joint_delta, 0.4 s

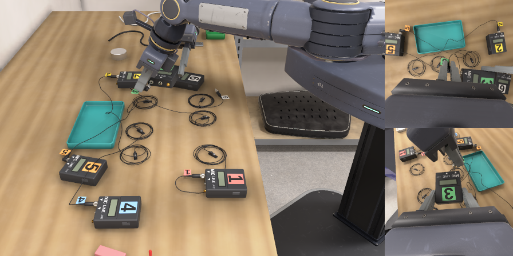R joints 92 46 59 113 -11 21 97, 428 -369 112, 58 44 -68, 61 -80 0, 64. L joints -27 96 64 43 89 -60 22, 525 -337 116, 28 -38 -88, -78 -62 2, 7. Torso joints 564. Camera 943 403 586, -50 -64 -58, -79 61 0

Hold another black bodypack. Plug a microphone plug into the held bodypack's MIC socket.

R486500494499502493505490 L495501498502498500508493
